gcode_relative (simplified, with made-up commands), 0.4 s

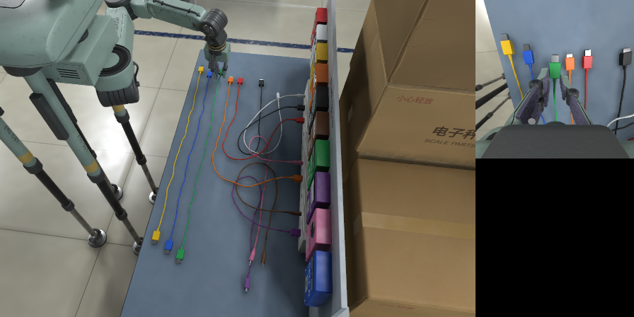R 487 289 63, 2 17 -98, 100 -9 0, 19. Base. Camera 693 -717 975, -8 56 -82, 99 14 0

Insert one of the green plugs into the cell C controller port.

G91 G1 X37.1 Y-44.7 Z22.2 A0.1 B-0.2 C-16.2 S0.0
